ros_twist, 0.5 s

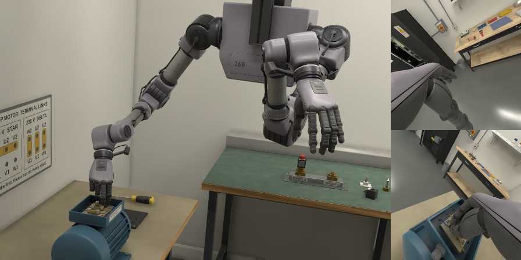R 348 -400 215, -1 0 -100, 85 52 -1, 0, tips 14 40 124, 21 55 125, 5 56 125, -12 41 57, -28 39 52. L 564 263 599, 0 0 -100, -80 -61 0, 96, tips 15 12 123, 26 -105 124, 5 -106 125, -16 -106 122, -40 -102 103. Base. Camera 1638 436 883, -89 -37 -26, -40 91 7

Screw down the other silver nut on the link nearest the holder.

right_twist: {linear: {x: 0.004, y: 0.004, z: 0.001}, angular: {x: 0.00, y: -0.01, z: -1.74}}
right_gripper: {position: 0.000}
right_thumb: {thumb_x: 0.000, thumb_y: 0.000, thumb_z: 0.000}
right_index: {index_x: 0.000, index_y: 0.000, index_z: 0.000}
right_middle: {middle_x: 0.000, middle_y: 0.000, middle_z: 0.000}
right_ring: {ring_x: 0.000, ring_y: 0.004, ring_z: -0.002}
right_little: {little_x: 0.000, little_y: 0.000, little_z: 0.000}
left_twist: {linear: {x: 0.000, y: 0.000, z: 0.000}, angular: {x: 0.00, y: 0.00, z: 0.00}}
left_gripper: {position: 0.096}
left_thumb: {thumb_x: 0.000, thumb_y: 0.000, thumb_z: 0.000}
left_index: {index_x: 0.000, index_y: 0.000, index_z: 0.000}
left_middle: {middle_x: 0.000, middle_y: 0.000, middle_z: 0.000}
left_ring: {ring_x: 0.000, ring_y: 0.000, ring_z: 0.000}
left_little: {little_x: 0.000, little_y: 0.000, little_z: 0.000}
cmd_vel: {linear: {x: 0.000, y: 0.000}, angular: {z: 0.000}}
